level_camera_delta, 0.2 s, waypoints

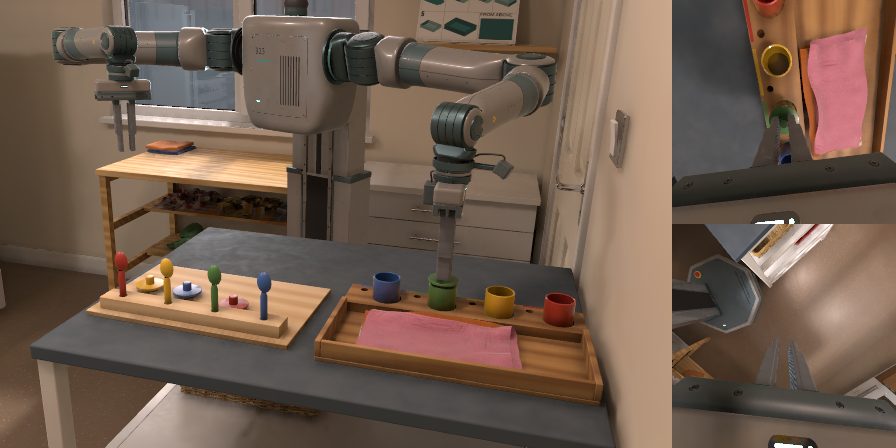R -527 316 1600, 0 100 0, -89 0 -46, 16. L 203 414 1040, 0 100 0, -25 0 -97, 15. Base. Camera 505, 1 30 95, 100 -3 0

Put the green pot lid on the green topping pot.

R500500500500500500500 L499506500500500500495 B500500500
